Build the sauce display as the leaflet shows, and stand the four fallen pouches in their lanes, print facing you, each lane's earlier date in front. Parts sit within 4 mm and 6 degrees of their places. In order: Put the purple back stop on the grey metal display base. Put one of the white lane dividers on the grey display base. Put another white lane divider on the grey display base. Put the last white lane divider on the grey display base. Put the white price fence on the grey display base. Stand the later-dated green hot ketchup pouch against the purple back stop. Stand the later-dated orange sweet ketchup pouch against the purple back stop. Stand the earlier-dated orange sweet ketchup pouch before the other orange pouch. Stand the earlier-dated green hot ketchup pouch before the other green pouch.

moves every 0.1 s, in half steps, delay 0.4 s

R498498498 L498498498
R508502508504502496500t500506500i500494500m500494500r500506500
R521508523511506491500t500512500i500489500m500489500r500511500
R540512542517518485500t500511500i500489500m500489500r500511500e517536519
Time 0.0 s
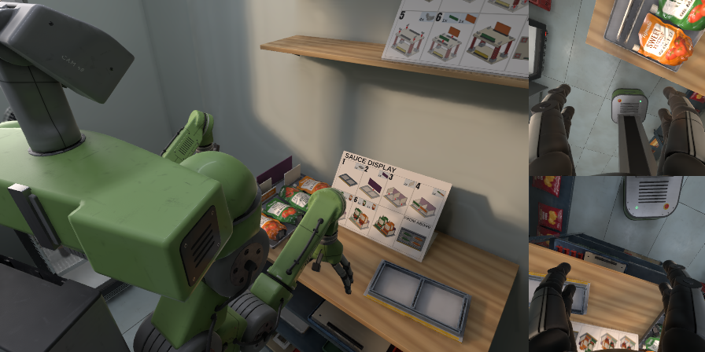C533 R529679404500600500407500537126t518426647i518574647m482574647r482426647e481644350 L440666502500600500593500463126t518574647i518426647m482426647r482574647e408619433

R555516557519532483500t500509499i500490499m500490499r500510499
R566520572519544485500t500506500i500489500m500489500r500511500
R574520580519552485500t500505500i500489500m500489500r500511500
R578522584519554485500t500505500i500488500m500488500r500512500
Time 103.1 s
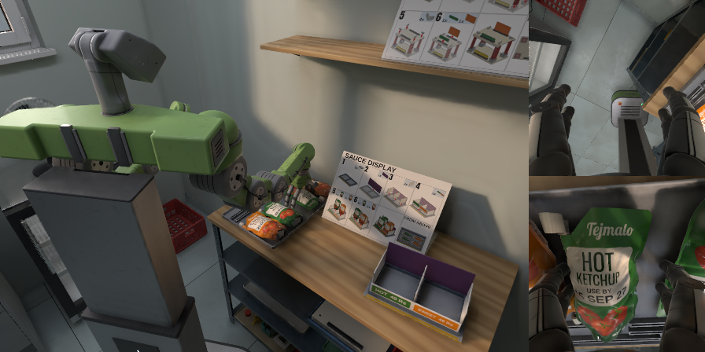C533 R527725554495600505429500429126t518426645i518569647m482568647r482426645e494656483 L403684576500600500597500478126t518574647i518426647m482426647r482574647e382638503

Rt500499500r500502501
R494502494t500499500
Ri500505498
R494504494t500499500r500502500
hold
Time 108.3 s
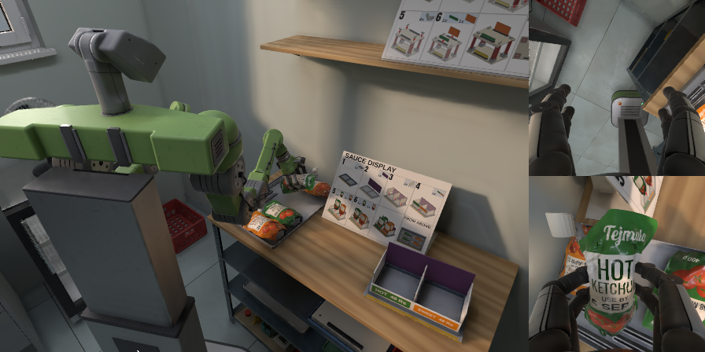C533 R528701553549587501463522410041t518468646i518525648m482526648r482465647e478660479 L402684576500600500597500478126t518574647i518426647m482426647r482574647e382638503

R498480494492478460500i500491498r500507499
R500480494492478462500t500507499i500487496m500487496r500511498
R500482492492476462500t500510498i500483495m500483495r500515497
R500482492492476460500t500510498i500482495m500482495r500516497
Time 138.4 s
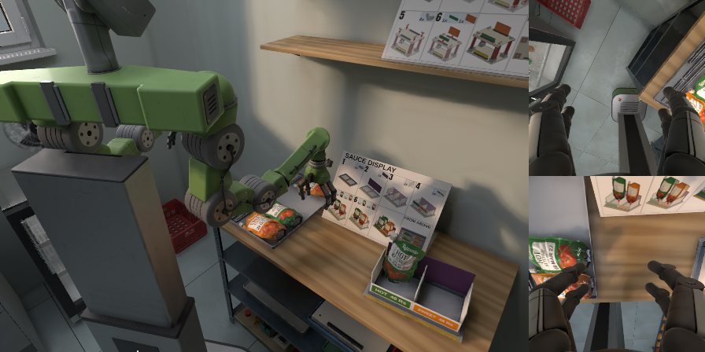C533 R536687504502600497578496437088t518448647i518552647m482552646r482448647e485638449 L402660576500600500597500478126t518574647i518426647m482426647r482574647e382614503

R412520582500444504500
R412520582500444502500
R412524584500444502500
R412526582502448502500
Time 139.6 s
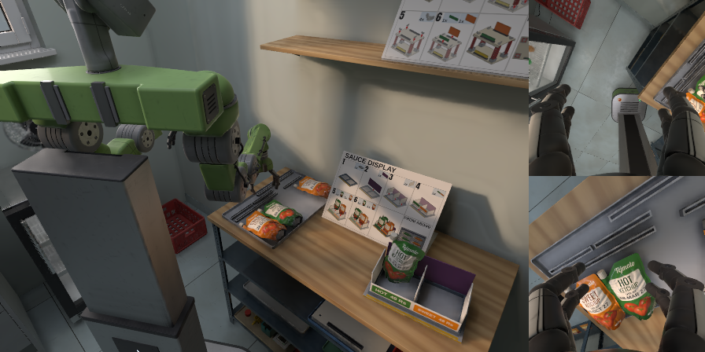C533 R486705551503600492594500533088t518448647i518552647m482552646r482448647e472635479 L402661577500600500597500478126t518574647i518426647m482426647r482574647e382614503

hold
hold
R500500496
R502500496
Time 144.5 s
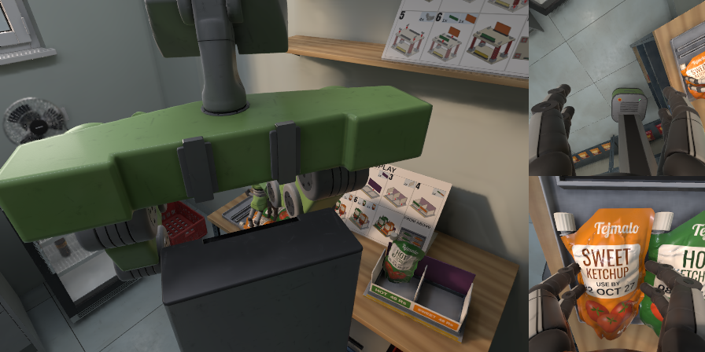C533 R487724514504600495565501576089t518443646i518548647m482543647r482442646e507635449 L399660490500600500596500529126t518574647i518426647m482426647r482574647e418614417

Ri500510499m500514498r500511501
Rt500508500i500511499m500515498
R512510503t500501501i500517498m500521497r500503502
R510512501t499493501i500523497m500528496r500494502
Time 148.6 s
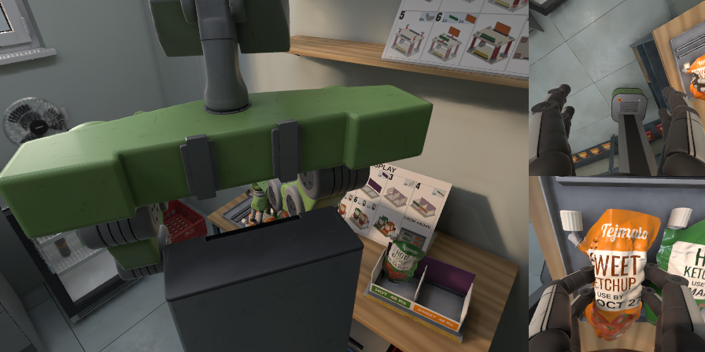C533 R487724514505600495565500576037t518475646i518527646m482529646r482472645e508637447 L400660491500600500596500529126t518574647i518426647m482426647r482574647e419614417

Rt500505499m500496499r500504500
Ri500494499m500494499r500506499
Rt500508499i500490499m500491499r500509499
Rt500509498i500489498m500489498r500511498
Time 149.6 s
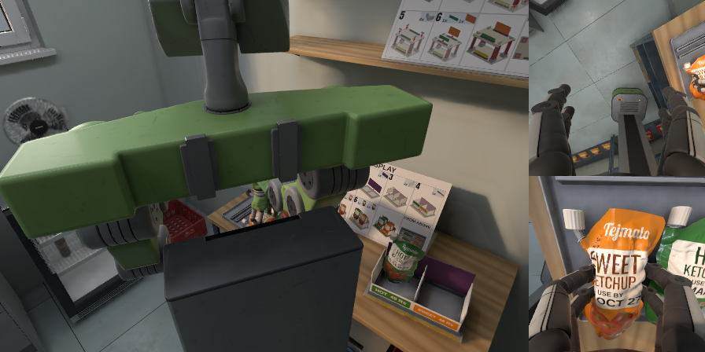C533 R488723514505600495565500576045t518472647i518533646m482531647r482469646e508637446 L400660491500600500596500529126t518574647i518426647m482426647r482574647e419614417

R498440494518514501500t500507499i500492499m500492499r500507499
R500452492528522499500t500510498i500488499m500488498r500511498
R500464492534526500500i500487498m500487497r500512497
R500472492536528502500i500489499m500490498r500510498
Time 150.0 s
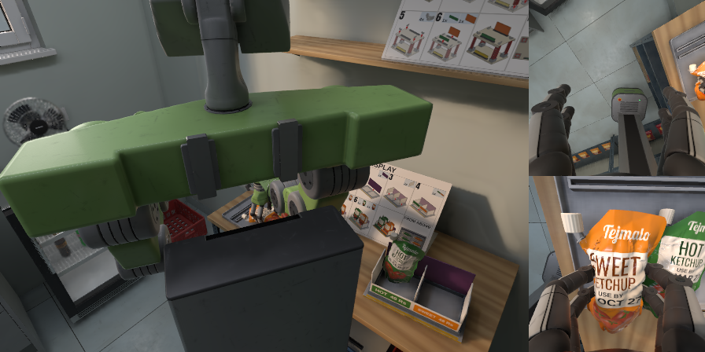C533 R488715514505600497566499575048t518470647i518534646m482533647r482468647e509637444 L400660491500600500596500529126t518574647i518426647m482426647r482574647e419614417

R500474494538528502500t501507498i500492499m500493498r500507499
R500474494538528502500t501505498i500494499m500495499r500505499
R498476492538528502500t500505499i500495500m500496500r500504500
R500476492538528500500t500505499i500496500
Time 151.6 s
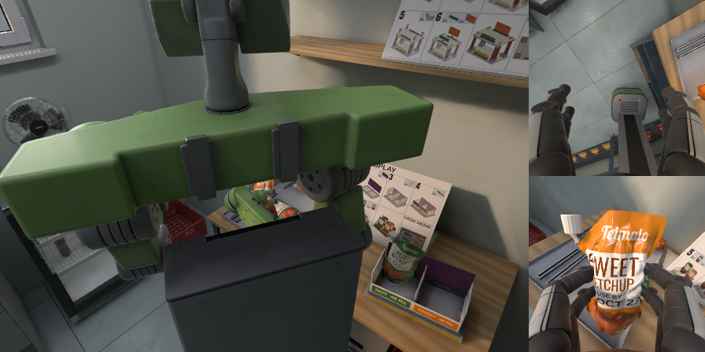C533 R489691512532557576594469483047t518470647i518533646m482532647r482468647e517657403 L400660491500600500596500529126t518574647i518426647m482426647r482574647e418614417

R505490482538528502500t500505499i500495500m500496500r500505500
R505500482538528502500t500505499
R505510486534526502500
R502520492528522501500t500506499m500493499
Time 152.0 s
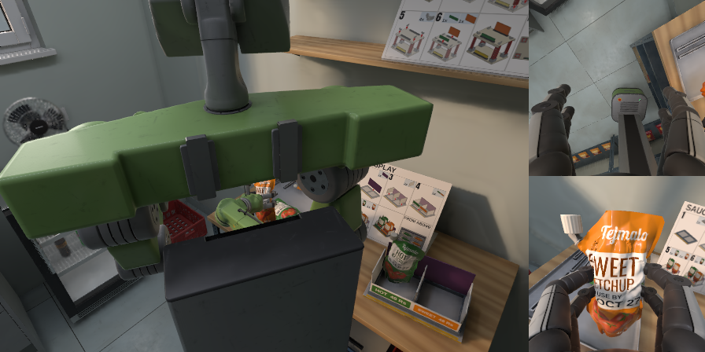C533 R490687510548535580588479457045t518471647i518532646m482531647r482469646e514658404 L400660491500600500596500529126t518574647i518426647m482426647r482574647e419614417

R502526494522516501500t500507499r500507499
R502528496514510501500i500492499
R502526496i500493499
R502518496t500506499i500494499m500494499r500505499
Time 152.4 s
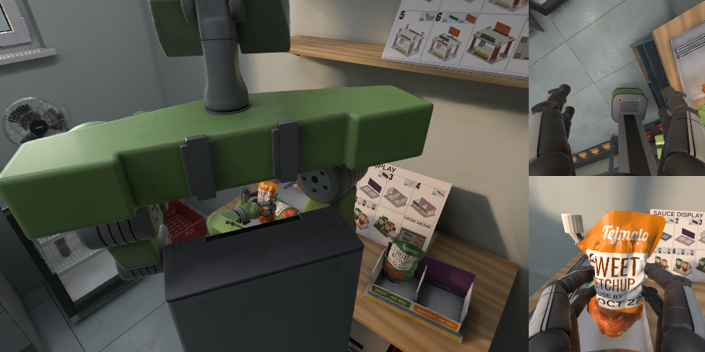C533 R491688507563516576578494437047t518470647i518534647m482533647r482468647e508658408 L400660491500600500596500529126t518574647i518426647m482426647r482574647e419614417

R502506496498500500500t500505499
Ri500495500m500495499r500504500
hold
R502498498
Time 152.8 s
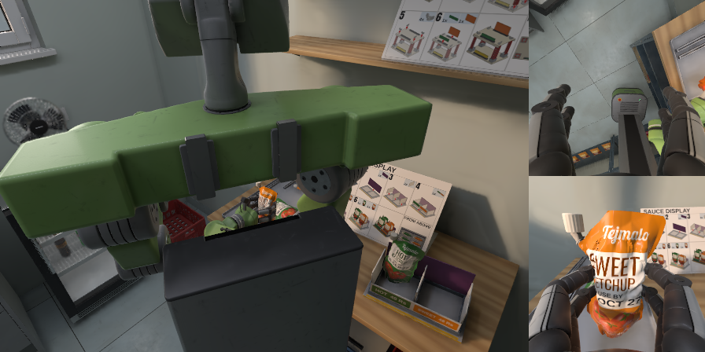C533 R491694506568510573573500432047t518471648i518534647m482533647r482468647e502657413 L400660491500600500596500529126t518574647i518426647m482426647r482574647e419614417

Ri500492499m500493499r500506499
Rt501507499m500492499r500507499
R500498500t501507498
hold
Rt500506498i500493499m500493499r500506499
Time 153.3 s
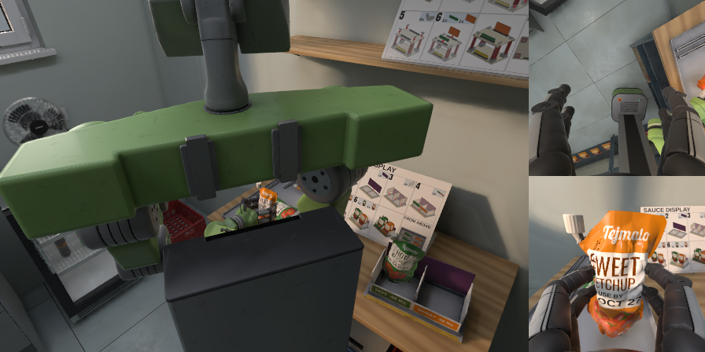C533 R491694506568510573573499432049t518470648i518535647m482534647r482467647e501657413 L400660491500600500596500529126t518574647i518426647m482426647r482574647e419614417

Rt500505499
Rt500506499
Ri500492499m500492499r500507499
hold
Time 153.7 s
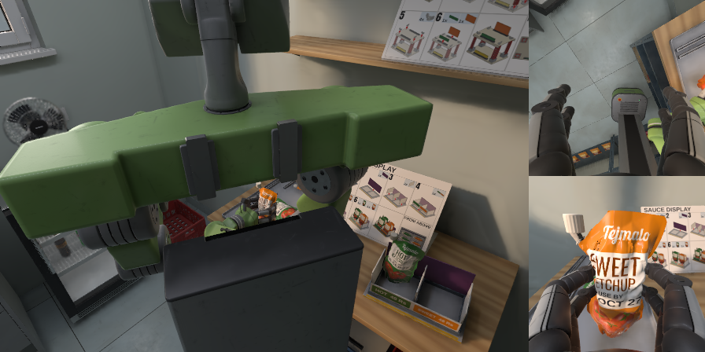C533 R491695507568510573573499432048t518471647i518535647m482534647r482468647e501656413 L400660491500600500596500529126t518574647i518426647m482426647r482574647e419614417

hold
Ri500493499r500506499
Rm500494498
Rt500505499i500494499m500494499r500505499
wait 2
Rt500507498i500492499m500492499r500507499
Ri500491499r500508499
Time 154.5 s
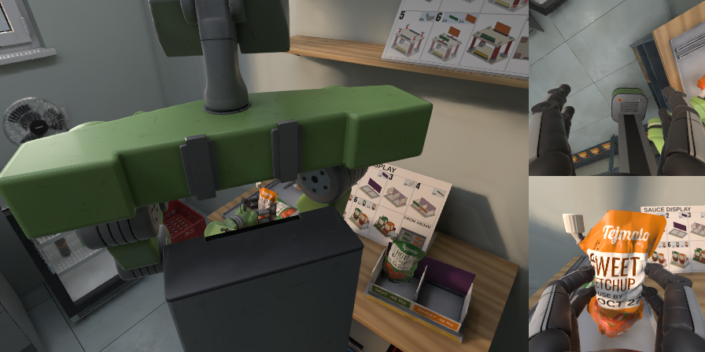C533 R491695507568510573573499432047t518471647i518534647m482533647r482468647e501657413 L400660491500600500596500529126t518574647i518426647m482426647r482574647e419614417

hold
R502502496
R502512492
R503520490i500492499
R500522492i500493499m500493499r500506499
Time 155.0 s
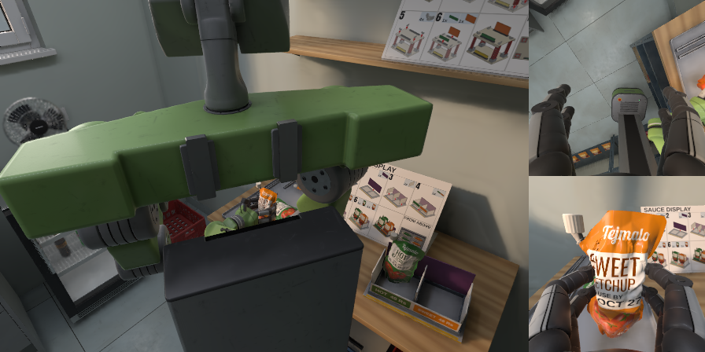C533 R491695507568510573573499432047t518471647i518534646m482533647r482468647e501657413 L400660491500600500596500529126t518574647i518426647m482426647r482574647e419614417

R500520496
R500520498
R502516498
R502508498
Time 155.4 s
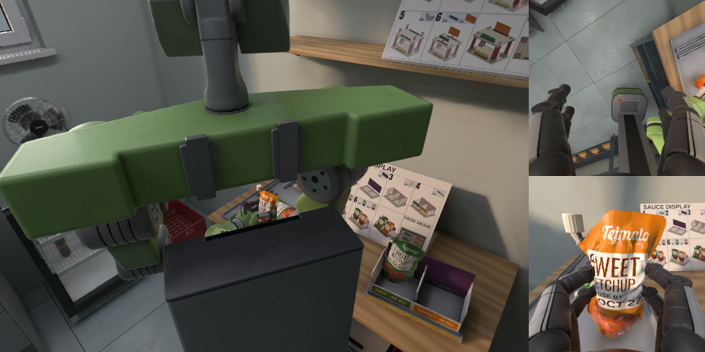C533 R491698505568510573573499432046t518471647i518534646m482533647r482468647e501657414 L400660491500600500596500529126t518574647i518426647m482426647r482574647e419614417

hold
hold
hold
R500500496t501501500i500497501m500497500r500502500
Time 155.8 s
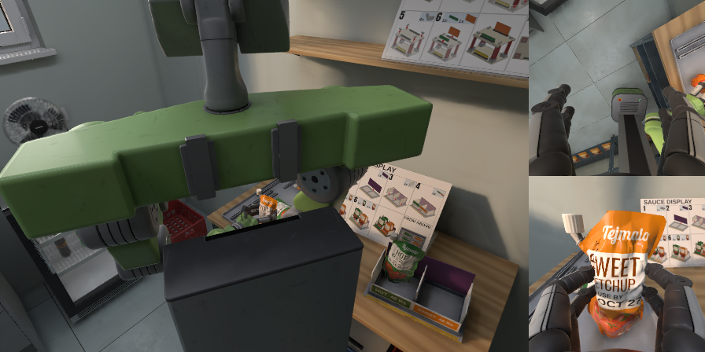C533 R491702505568510573573499432046t518471647i518534646m482533647r482468647e498656415 L400660491500600500596500529126t518574647i518426647m482426647r482574647e419614417

R500502498t501483504i500514504m500514503r500485504
Rt500463502i500533502m500533501r500470502
R502498498t500462498i500536498m500536498r500467499
Rt500473495m500528496r500467494
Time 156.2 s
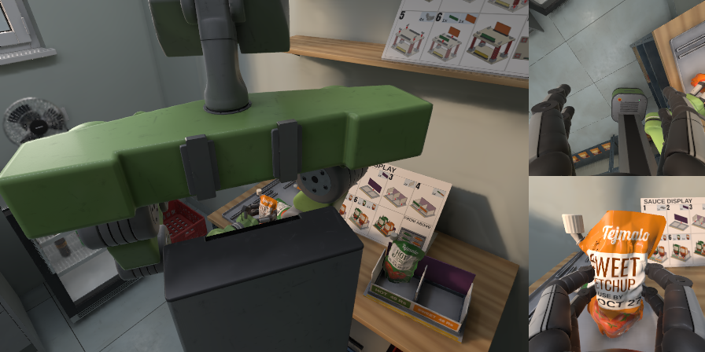C533 R491703506568510573573499432047t518471647i518534646m482533647r482468647e498656416 L400660491500600500596500529126t518574647i518426647m482426647r482574647e419614417

Rm500513497r500483496
Rt500496499r500493499
Rr500500501
Rm500499500r500501501
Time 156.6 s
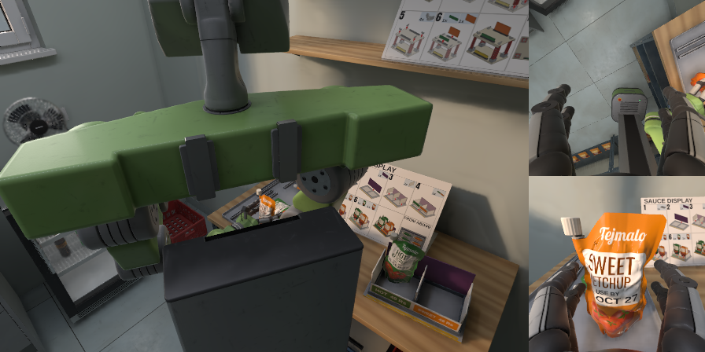C533 R491703505568510573573499432119t518432649i518567649m482567648r482437649e498655416 L400660491500600500596500529126t518574647i518426647m482426647r482574647e418614417

Rt500501500
Rr500501500
hold
hold
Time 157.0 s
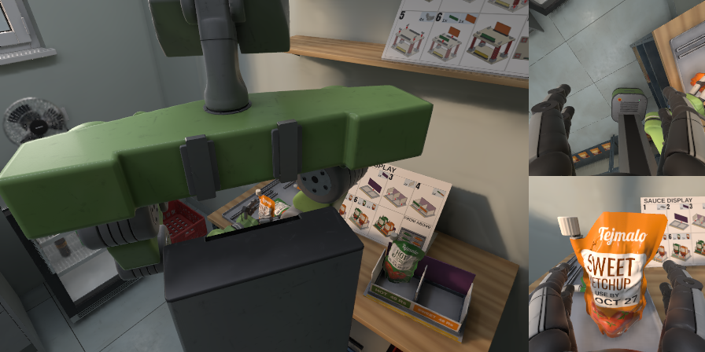C533 R491703505568510573573499432126t518425647i518574647m482575646r482425647e498656416 L400660491500600500596500529126t518574647i518426647m482426647r482574647e418614417

hold
hold
hold
hold
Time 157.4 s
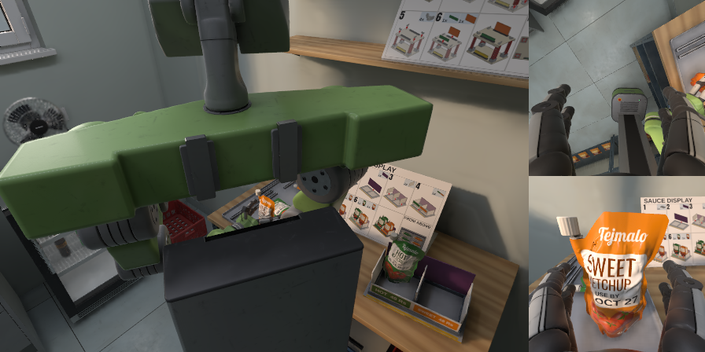C533 R491703505568510573573499432126t518426647i518574647m482573647r482426647e498656416 L400660491500600500596500529126t518574647i518426647m482426647r482574647e418614417

R498498496
R485494479
R468488462
R453476445
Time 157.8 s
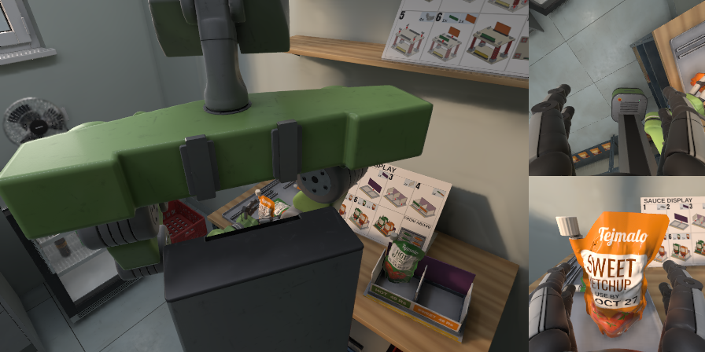C533 R491703505568510573573499432126t518426647i518574647m482573647r482426647e498656416 L400660491500600500596500529126t518574647i518426647m482426647r482574647e418614417

R447466439
R458458452
R475458471
R493472488
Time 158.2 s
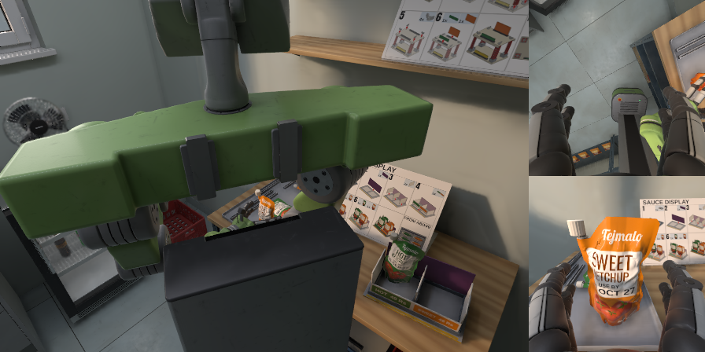C533 R486702500567510573574499432126t518426647i518574646m482573647r482426647e497656414 L400660491500600500596500529126t518574647i518426647m482426647r482574647e418614417

R500488496
hold
hold
R495490510500506508500t500503500i500497500m500497500r500503500
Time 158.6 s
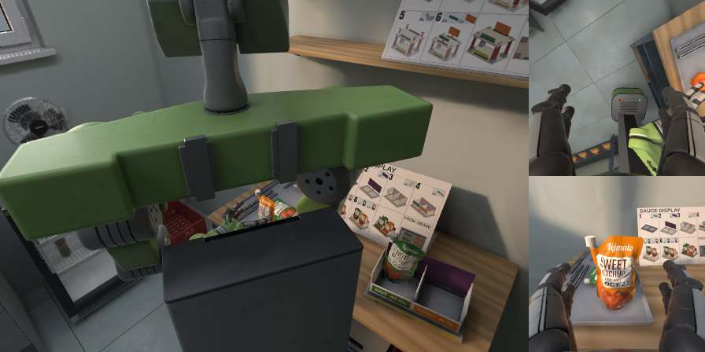C533 R478694492567511573574500433126t518426647i518574646m482573647r482426647e497656409 L400660490500600500596500529126t518574647i518426647m482426647r482574647e418614417

R491480520497512518500t500509500i500491500m500491500r500508500
R489476525494520530500t500512500i500488500m500488500r500511500
R491478526492526540500t500510500i500489500m500489500r500511500
R491476528492530546500t500507500i500489500m500489500r500510500
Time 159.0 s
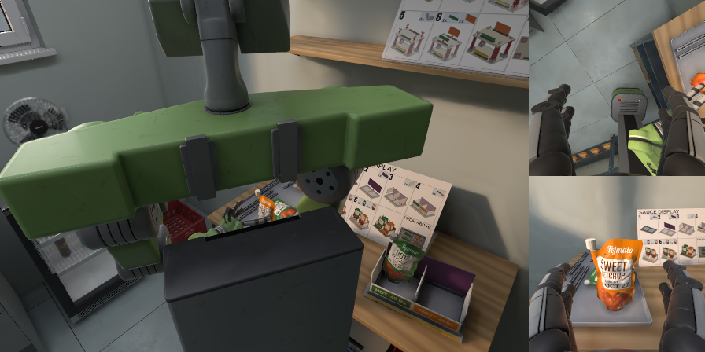C533 R479693492568511573573500432126t518426647i518574646m482573647r482426647e497656409 L400660491500600500596500529126t518574647i518426647m482426647r482574647e418614417

R491476526491532550500t500505500i500489500m500489500r500510500
R491476526491532550500t500505500i500489500m500489500r500510500
R493476524489532550500t500506500i500489500m500489500r500510500
R493474526489532550500t500507500i500488500m500489500r500510500
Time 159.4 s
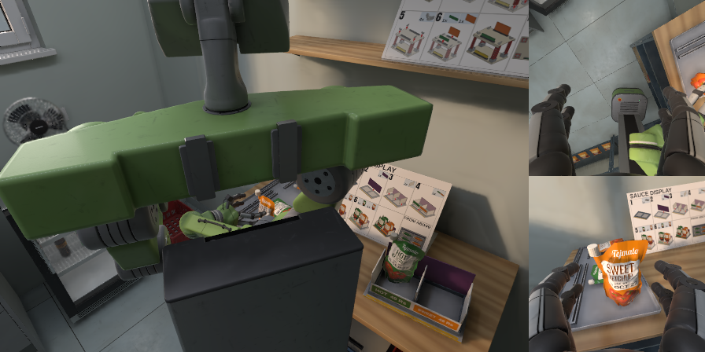C533 R476689497574530561560512421105t518439647i518560647m482560647r482439647e492651415 L400660491500600500596500529126t518574647i518426647m482426647r482574647e418614417

R493476526491532550500t500508500i500488500m500488500r500511500
R495476526491532550500t500509500i500489500m500489500r500511500
R495476526489532550500t500509500i500495500m500495500r500510500
R497476526489532550500t500509500i500496500m500496500r500505500
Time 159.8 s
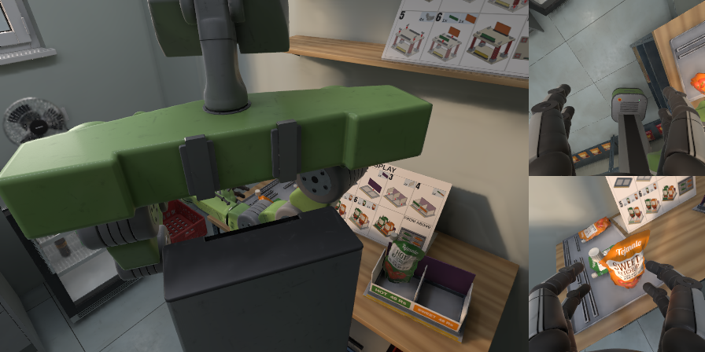C533 R474686502569559540533523409085t518446647i518547647m482547647r482451647e488644424 L400660491500600500596500529126t518574647i518426647m482426647r482574647e418614417

R497476526491532552500t500509500r500504500
R497478524491532550500t500501499i500495499m500494499r500505499
R497478524491532550500t500505499i500488498m500488498r500512498
R497480522492530548500t500501500i500499500m500499500r500502500
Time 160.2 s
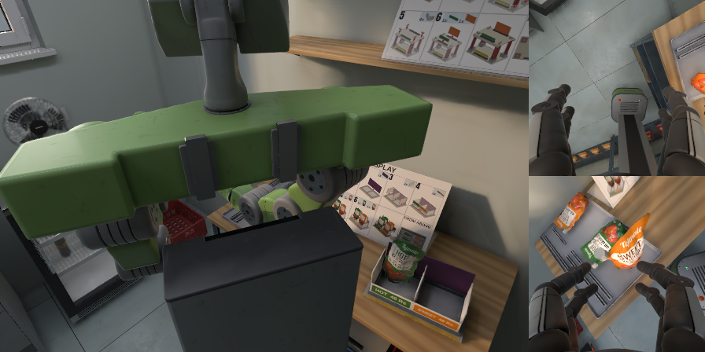C533 R471682508551583521502523403063t518457647i518536647m482536647r482463647e489637434 L400660491500600500596500529126t518574647i518426647m482426647r482574647e418614417

R497480522492526542500t500507499i500495499m500496499r500505499
R495482522494520532500t500502501i500506501m500506501r500494501
R493482520497514522500t500501500
R495488512497508512500
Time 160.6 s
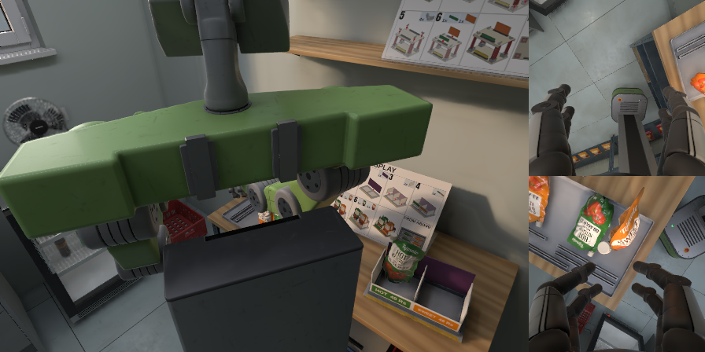C533 R469678513521598506473512404049t518464646i518529646m482528646r482471646e494633443 L400660491500600500596500529126t518574647i518426647m482426647r482574647e419614417

R500494502t500499500r500498500
R500498496500500502500
Rm500501500
R502498496
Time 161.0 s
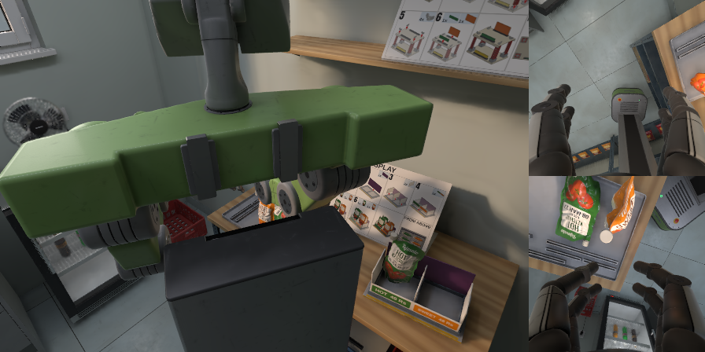C533 R467675517501600501459501409050t518467647i518533647m482532647r482467647e498631449 L400660491500600500596500529126t518574647i518426647m482426647r482574647e419614417

hold
hold
B500502496
B499511484
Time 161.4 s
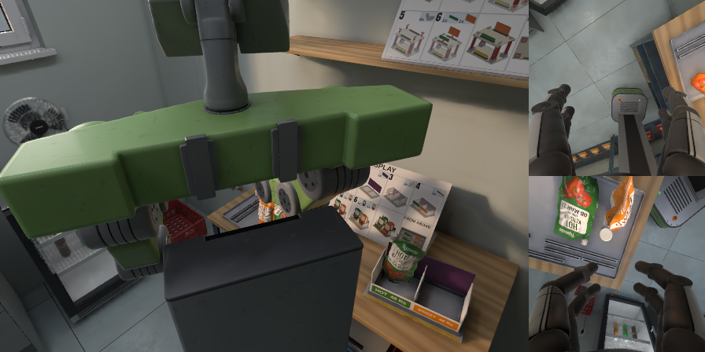C533 R467674518500600500458500409052t518466647i518534647m482534647r482466647e499631449 L400660491500600500596500529126t518574647i518426647m482426647r482574647e419614417

B498523467
B498535451
B499543439
B499548432
B499550430
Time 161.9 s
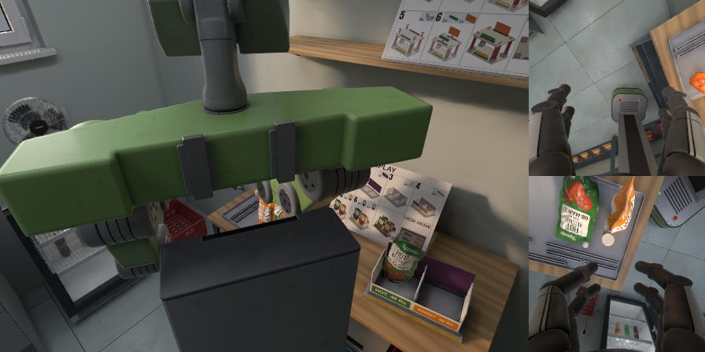C533 R470675517500600500456500410052t518466647i518534647m482534647r482466647e499631449 L402660493500600500597500526126t518574647i518426647m482426647r482574647e418614418

B499548433
B500542441
B500533452
B499522467
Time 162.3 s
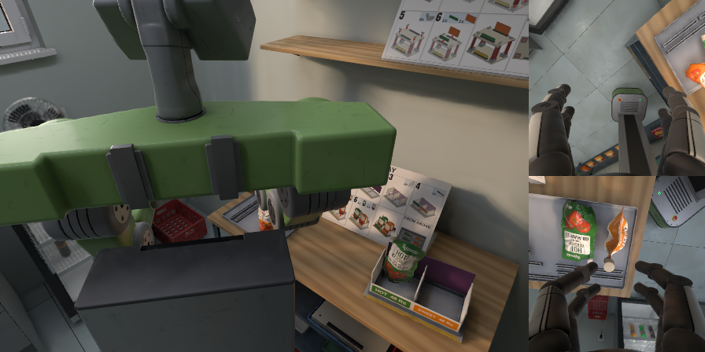C533 R480674512500600500440500420052t518466647i518534647m482534647r482466647e498631440 L409660500500600500600500508126t518574647i518426647m482426647r482574647e413614423

B499510485
hold
hold
hold
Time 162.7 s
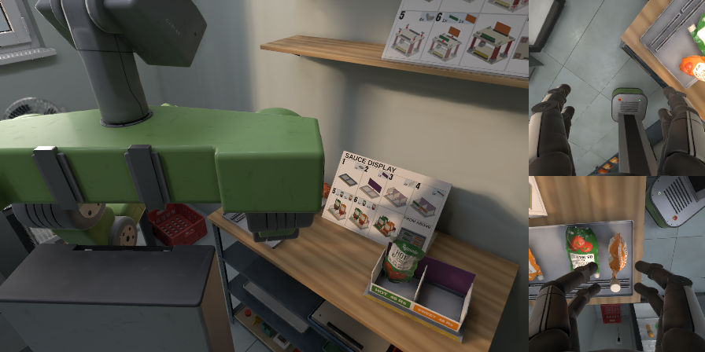C533 R489674507500600500428500430052t518466647i518534647m482534647r482466647e495631432 L417661506500600500600500492126t518574647i518426647m482426647r482574647e409614430

hold
hold
R492516502t500502500i500498500m500498500r500502500
R492538506t500505500i500495500m500495500r500505500
